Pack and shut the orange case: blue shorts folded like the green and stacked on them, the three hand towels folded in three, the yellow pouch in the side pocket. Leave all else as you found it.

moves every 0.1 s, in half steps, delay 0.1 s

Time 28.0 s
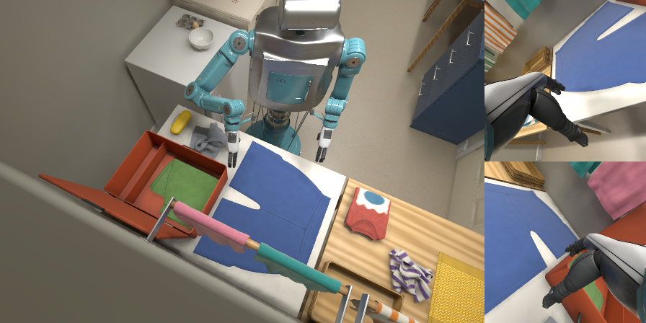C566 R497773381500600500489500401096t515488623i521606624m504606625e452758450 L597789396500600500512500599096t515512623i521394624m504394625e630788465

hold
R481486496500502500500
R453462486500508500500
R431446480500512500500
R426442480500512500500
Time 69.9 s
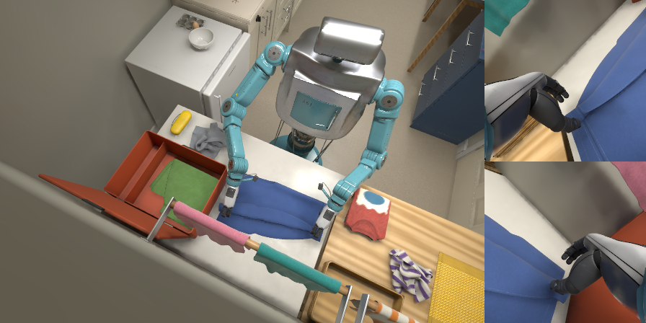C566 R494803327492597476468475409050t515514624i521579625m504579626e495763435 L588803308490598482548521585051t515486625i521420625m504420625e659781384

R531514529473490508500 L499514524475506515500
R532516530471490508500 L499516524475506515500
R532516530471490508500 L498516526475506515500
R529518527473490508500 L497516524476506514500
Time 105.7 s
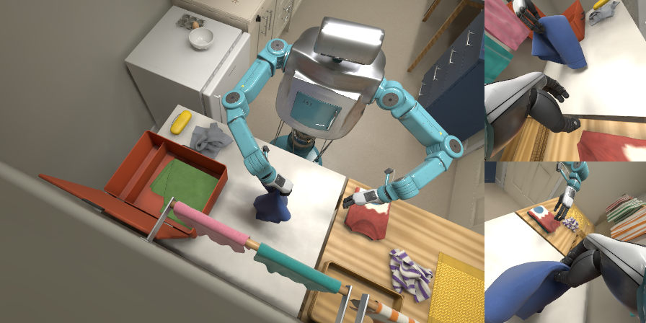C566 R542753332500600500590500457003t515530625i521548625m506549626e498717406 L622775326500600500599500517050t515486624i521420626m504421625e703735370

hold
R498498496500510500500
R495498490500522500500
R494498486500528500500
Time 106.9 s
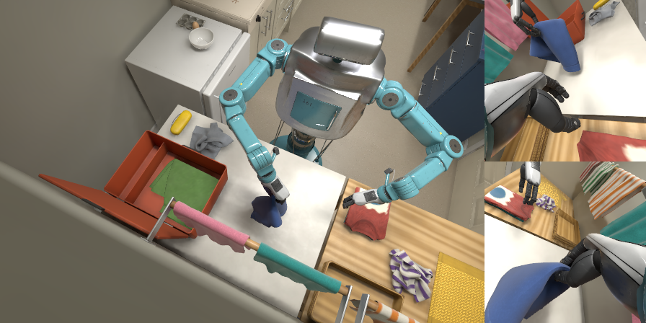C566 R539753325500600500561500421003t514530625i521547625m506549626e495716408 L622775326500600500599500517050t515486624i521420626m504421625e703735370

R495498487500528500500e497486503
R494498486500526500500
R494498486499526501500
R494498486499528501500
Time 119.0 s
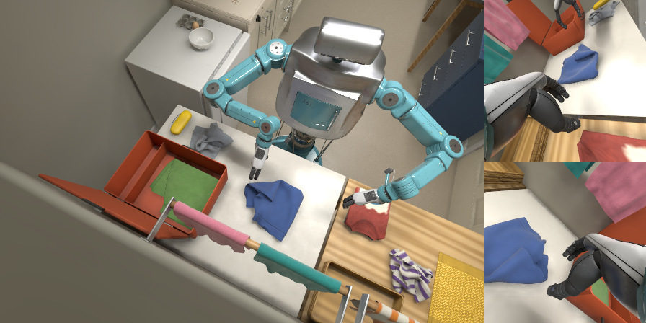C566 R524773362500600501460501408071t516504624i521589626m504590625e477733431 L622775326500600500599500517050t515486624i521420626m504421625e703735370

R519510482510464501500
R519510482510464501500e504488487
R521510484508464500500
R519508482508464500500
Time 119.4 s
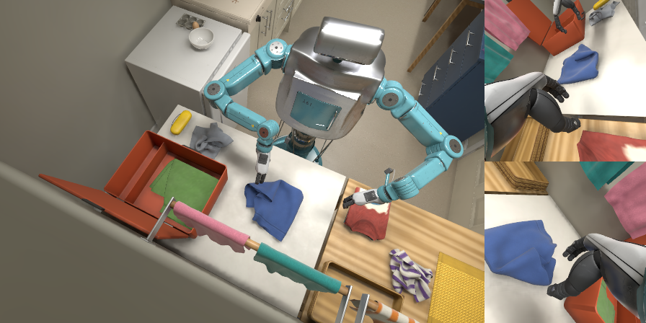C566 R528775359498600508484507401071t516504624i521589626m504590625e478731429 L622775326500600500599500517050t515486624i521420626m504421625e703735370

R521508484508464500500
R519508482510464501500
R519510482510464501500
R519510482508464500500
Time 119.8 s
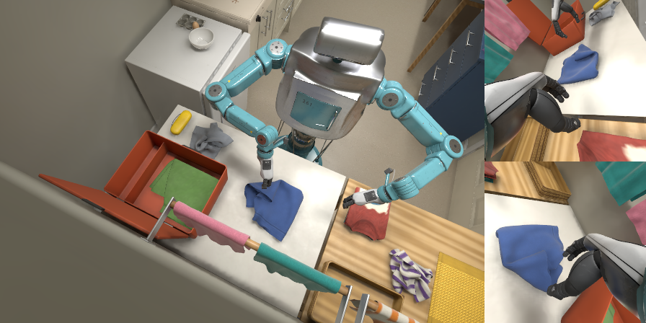C566 R532776356495599514511514402071t516504624i521589626m504590625e481730425 L622775326500600500599500517050t515486624i521420626m504421625e703735370

R521510484508464500500
R521508484510466501500
R521508484510466501500
R521510484508464500500
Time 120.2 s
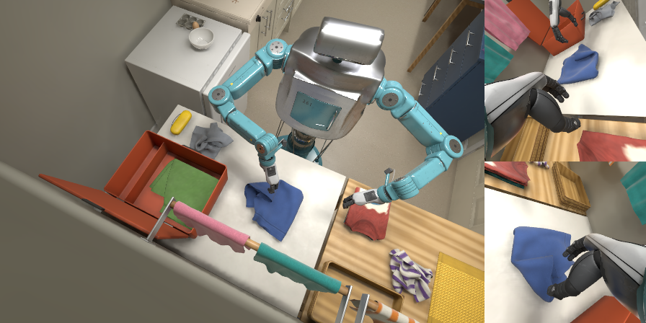C566 R536778352490598519535521409071t516504624i521589626m504590625e485730419 L622775326500600500599500517050t515486624i521420626m504421625e703735370

R519510485508464500500
R521512484509464503500
R522520482510466510500
R522528482512466514500
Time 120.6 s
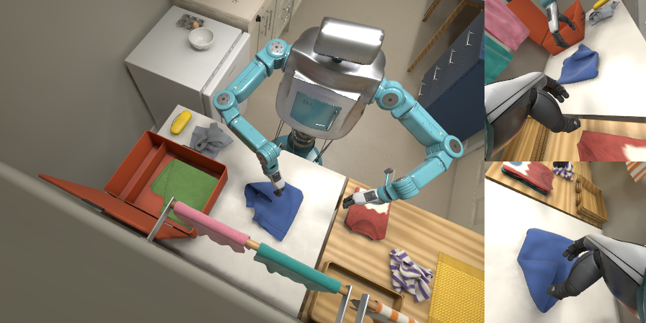C566 R540781349484596522557527422071t516504624i521589626m504590625e492730413 L622775326500600500599500517050t515486624i521420626m504421625e703735370

R522528482512466514500
R522528482512466514500
R521528484512466514500e558494464
R521530484512466514500e563494465
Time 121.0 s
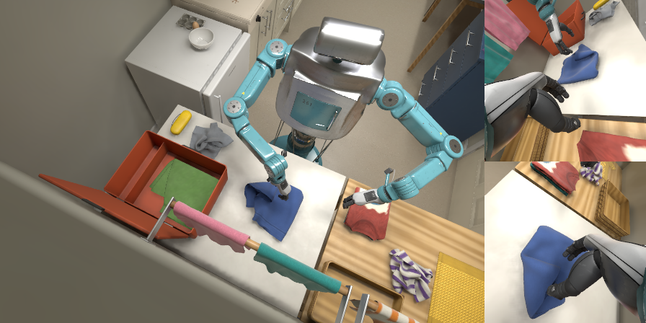C566 R544787345469592525570540441071t516504624i521589626m504590625e503730405 L622775326500600500599500517050t515486624i521420626m504421625e703735370

R522530482512468514500
R517530488509474511500
R503528497504486507500
R490528505
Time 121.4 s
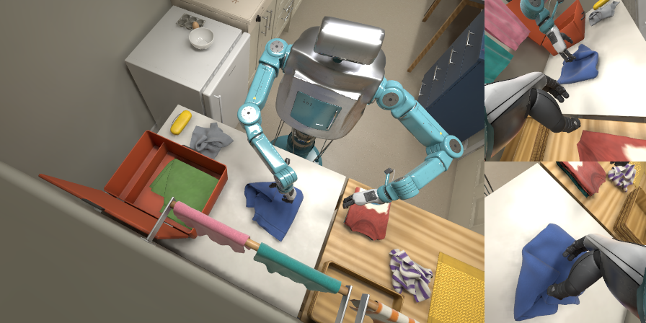C566 R547793343456587524577550460071t516504624i521589626m504590625e514730400 L622775326500600500599500517050t515486624i521420626m504421625e703735370

R485528508
R485528508
R486528506
R486528506
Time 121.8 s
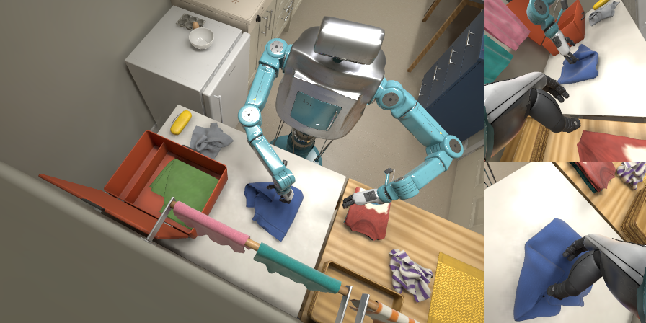C566 R544798344455586523577550460071t516504624i521589626m504590625e512734401 L622775326500600500599500517050t515486624i521420626m504421625e703735370

R485528508
R485528508
R486528506
R487522505
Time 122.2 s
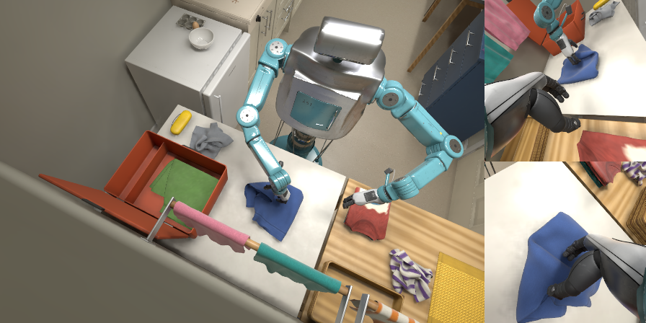C566 R541804345455586523577550460071t516504624i521589626m504590625e511737403 L622775326500600500599500517050t515486624i521420626m504421625e703735370

hold
R499504501
hold
hold
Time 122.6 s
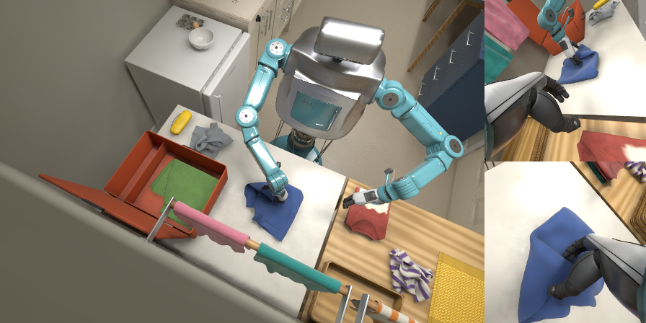C566 R540806346455586523577550460071t516504624i521589626m504590625e510737404 L622775326500600500599500517050t515486624i521420626m504421625e703735370

R497500503t500505501i500499500m500498500
R495502506t500507501i500496500m500495500
R493502507
R493502507i500496500m500495500
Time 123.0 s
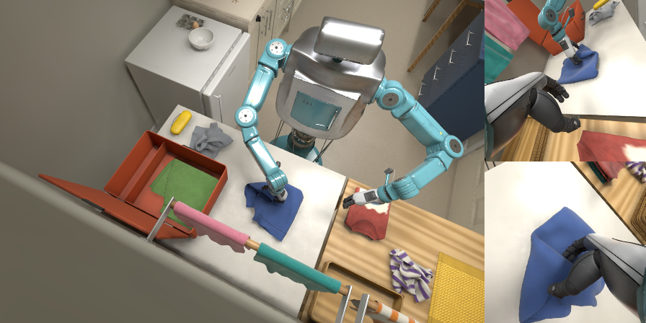C566 R539807347455586523577550460063t516509625i521587626m504587625e509738404 L622775326500600500599500517050t515486624i521420626m504421625e703735370

R493502507t499502500i500496500m500495500
R495504506t499502500i500496500m500495500
R496502504t500502500i500496500m500495500
Rt500503500i500495500m500495500
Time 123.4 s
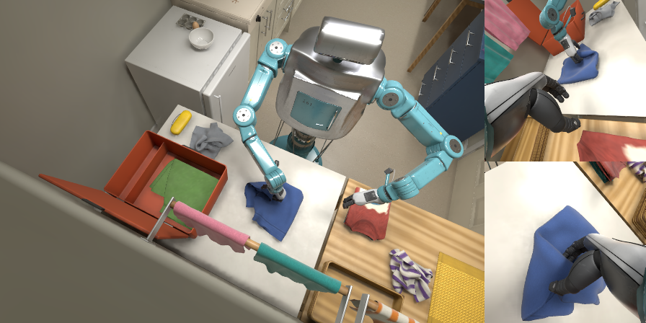C566 R538807348455586523577550460055t515512625i521582626m505581625e507738405 L622775326500600500599500517050t515486624i521420626m504421625e703735370

R500500500t500503500i500495500m500495500
Rt500503500i500495500m500495500
Rt500504500i500494500m500495500
Rt500504500i500494500m500495500
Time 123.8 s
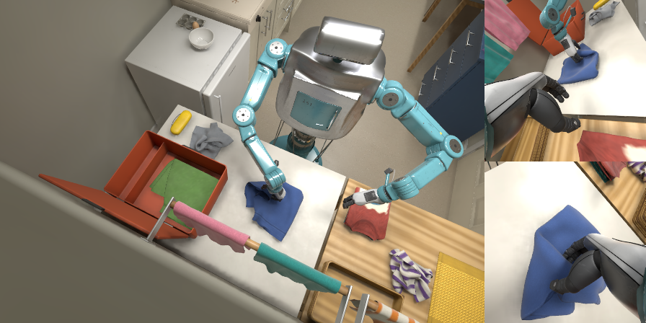C566 R538807348455586523577550460046t515515625i521577626m505575626e507738405 L622775326500600500599500517050t515486624i521420626m504421625e703735370

Rt500504500i500494500m500495500
Rt500505500i500494500m500495500
Rt500506500i500494500m500495500
Rt500506500i500494500m500495500
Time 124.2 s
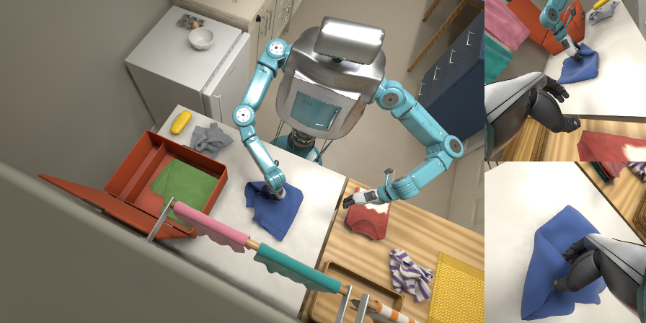C566 R538807348455586523577550460035t515520625i521569626m505569626e507738405 L622775326500600500599500517050t515486624i521420626m504421625e703735370

Rt500506500i500494500m499495500
Rt500507500i500494500m499495500
Rt500507500i500494500m500494500
Rt500507500i500493500m500494500
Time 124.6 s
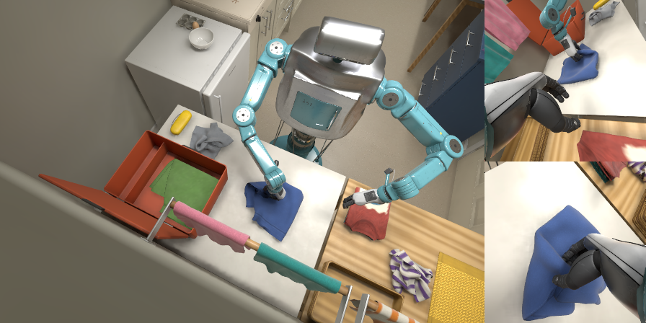C566 R538807348455586523577550460021t515527625i521562626m504563626e507738405 L622775326500600500599500517050t515486624i521420626m504421625e703735370

Rt500507499i500493499m500494499
Rt500507499i500493499m500494499
Rt500507500i500493500m500494500
Rt500506500
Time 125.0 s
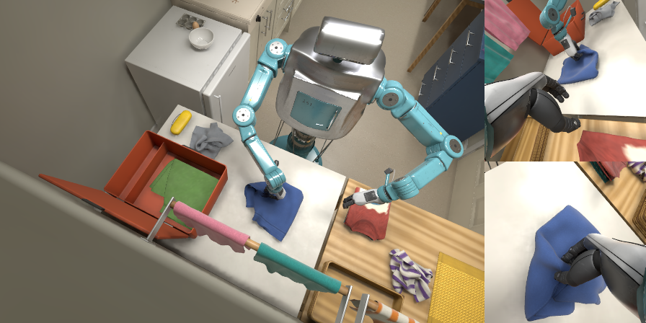C566 R538807348455586523577550460008t515533625i521556626m504556625e507738405 L622775326500600500599500517050t515486624i521420626m504421625e703735370

Rt500507500i500492499m500495500
Rt500503498i500492497m500493499
Rt500503498i500495498m500493499
Rt500513497i499494498m501496498
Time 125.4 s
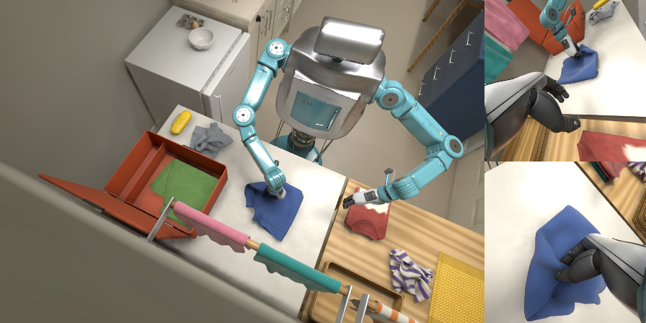C566 R538807348455586523577550460006t515531626i522552626m504552627e507738405 L622775326500600500599500517050t515486624i521420626m504421625e703735370

Rt501526493i498487495m501495496
Rt503536487i497480491m501492494
Rt503537483i497477489m501489493
hold
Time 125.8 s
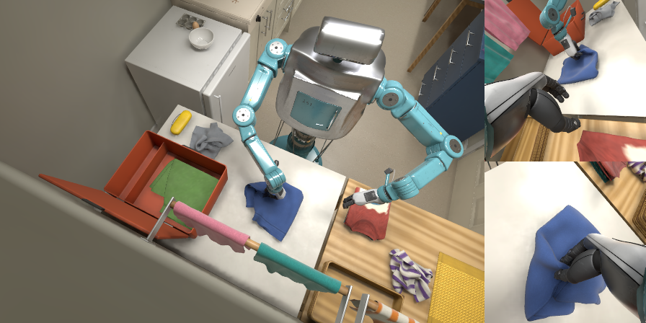C566 R538807348455586523577550460004t516535626i522553626m504553626e507738405 L622775326500600500599500517050t515486624i521420626m504421625e703735370

hold
R499490504496508496500 L489502506499494501500t500501500m500499500
R496480510494520492500 L475504512497488503500t500506500i500494500m500493500
R493476513493526490500e455490521 L469504515499484504500t500512500i500488500m500488500
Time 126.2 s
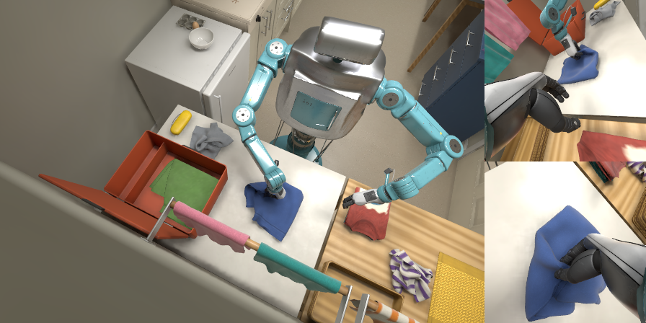C566 R538806349458588523576548456003t516535626i522553626m506554626e504738407 L621775327500600500598501519051t515486624i521420626m504420625e703736370

R493476513493526490500 L469504515499484504500m500489500
R496476513493524490500 L471506514499484504500
R496476513494524492500 L469506515499484504500t500503500
R495476514494524492500 L469504515499482504500
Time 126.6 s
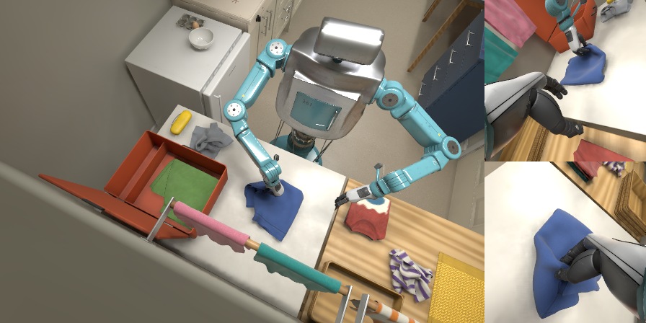C566 R537801351468591525569541440003t515535626i522553626m506554626e496736412 L614776330497600499595503531073t515497624i521409626m504409625e702738370

R493474513493526490500 L469504515499482504500
R496476513493526490500t504535484 L471504514499484504500
R496478513493524490500 L471506517500484503500
R495484514491524492500 L474508514499484501500
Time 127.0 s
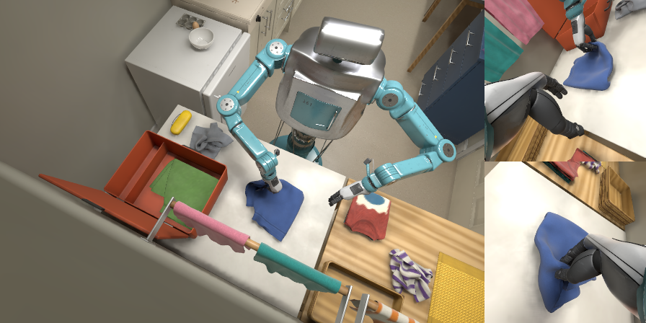C566 R537796354479594525559533427003t515535625i522553626m506554626e489736417 L608777333494600497590506542075t515498624i521409626m504408625e699743369

R492492517490526493500 L474508514497484503500
R492496517489526495500 L475508512497484503500
R492498517489526495500 L476508514499484501500
R495498517489526495500 L475508512499484501500
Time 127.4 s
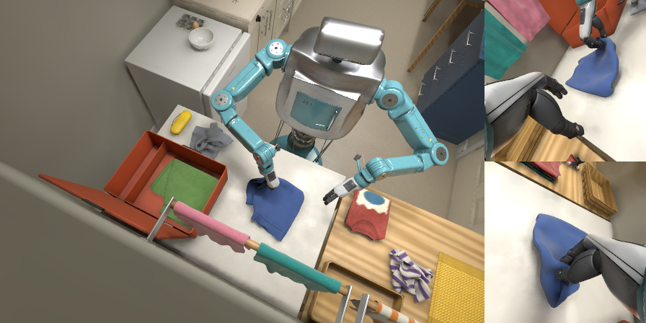C566 R535795357487597521546524415003t515535625i522553626m506554626e483737424 L603779336493600495585508552075t515498624i521409626m504408625e695748369

R492498517487526496500 L475508512497484503500
R494498519487524496500 L474510514497484503500
R494498519489524495500 L475510515497484503500
R494496519489526495500e484506529 L475508512497484503500e472524498
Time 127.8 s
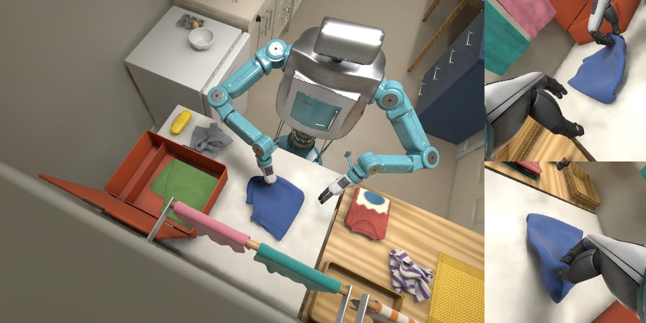C566 R534794361494599513530515406003t514536625i522553626m506555626e480740431 L597781338492599493578511562075t515498624i521409626m504408625e689755369

R492496517487526496500e487506529 L475508512497486503500
R492498517487526496500t505535484e490510529 L475508512499486501500
R494500519489526495500 L474508514499484501500
R492508517489526498500 L474508514497482503500
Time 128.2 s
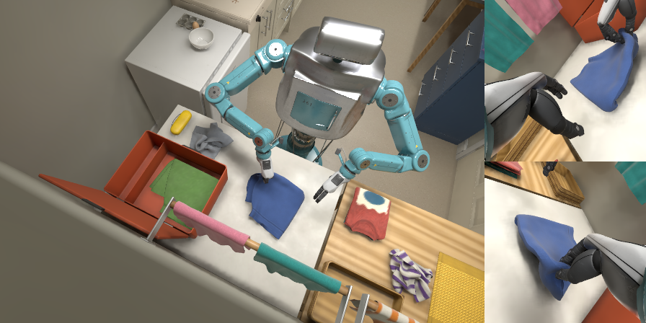C566 R533794364499600505512505401003t514536625i522553626m506555626e477742437 L592782341491599491570513570075t515498624i521409626m504408625e682760369

R493514516487526502500 L472512515496482502500
R492520514486528503500 L472514515496484502500
R493520513486530503500 L471514514496484502500
R493520513487530502500 L472516515497482503500
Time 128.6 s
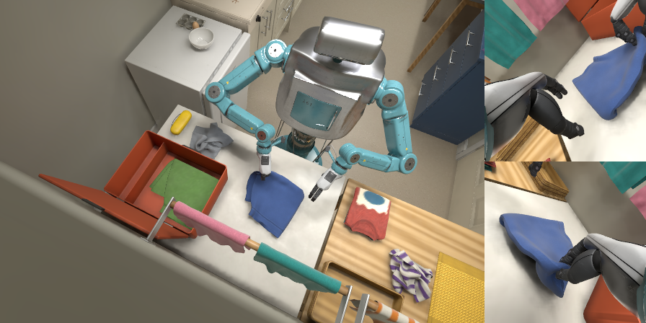C566 R531797367498600496492496400003t513536625i522552626m506555627e478748442 L586785344491599487561516578075t515498624i521409626m504408625e674767371

R495518514487528502500 L472516515497482503500
R492518514486528503500 L474516514496482502500
R492520514486528503500 L471514514496484502500
R495520514486528503500e517528508 L472514515496484502500
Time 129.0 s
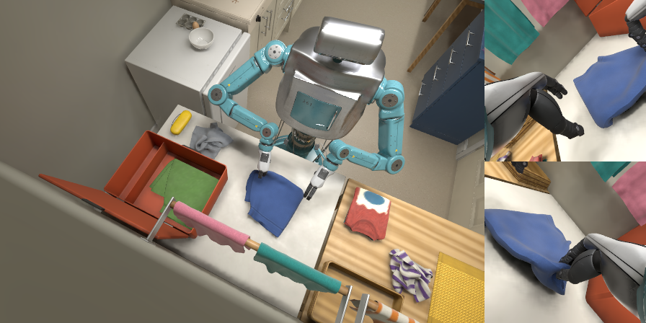C566 R530801369495599487472486405003t512536625i522552626m506556627e481754445 L581788346491598484550519585075t515498624i521409626m504408625e665773374

R495518514487528502500 L474514514496484502500
R497512509493518502500 L483508509499490501500
L493504504500496500500
hold
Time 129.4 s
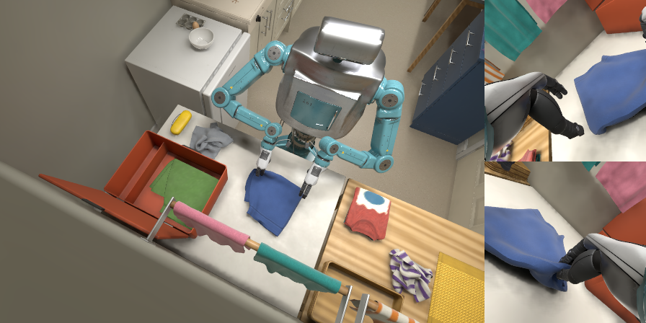C566 R529804371492598481458480412003t512536625i522552626m506556627e484758445 L576790349491598481542521588075t515498624i521409626m504408625e659776376

hold
R500500500499500501500
hold
R500500500
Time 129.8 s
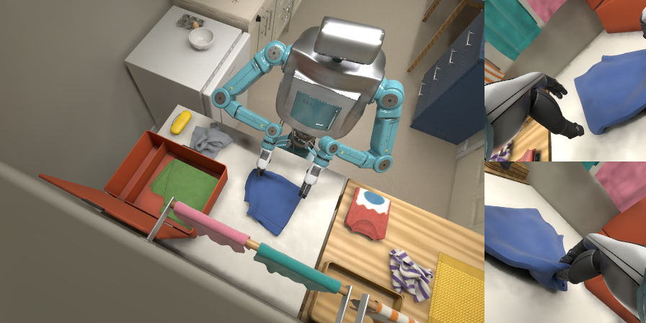C566 R529804371491598481458479412003t512536625i522552626m506556627e484758445 L576790349492598481542521588075t515498624i521409626m504408625e659776376

hold
L499510504497504503500
L496528510489510506500
L496542519485514508500
L495544520483516509500
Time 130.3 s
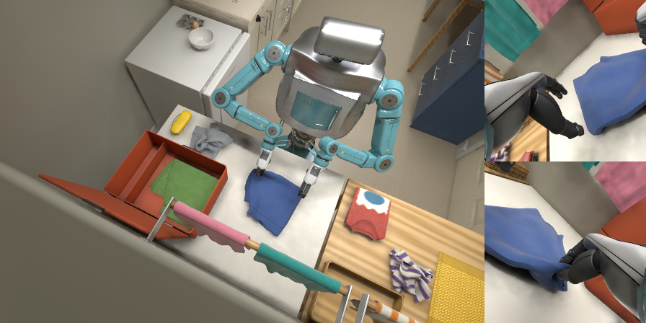C566 R529804371491598481458479412003t512536625i522552626m506556627e484758445 L576794350488597477545526585075t515498624i521409626m504408625e664777379

L494544521485516510500
L494546521483516512500e539500520
L496544519486512509500
L497536509
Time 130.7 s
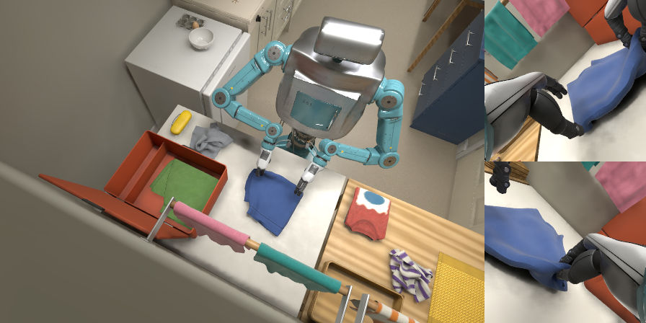C566 R529804371491598481458479412003t512536625i522552626m506556627e484758445 L574803354478592468552539576075t515498624i521409626m504408625e671777384

L496530502499502501500
L496528499
L499528499
L499526499
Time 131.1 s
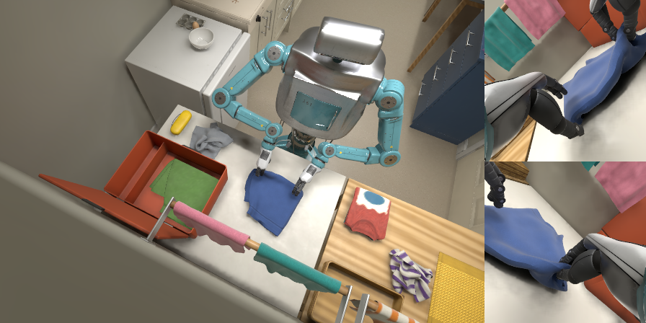C566 R529804371491598481458479412003t512536625i522552626m506556627e484758445 L573809354477591467553541574075t515498624i521409626m504408625e671778386

L497520500
L497510500
hold
hold
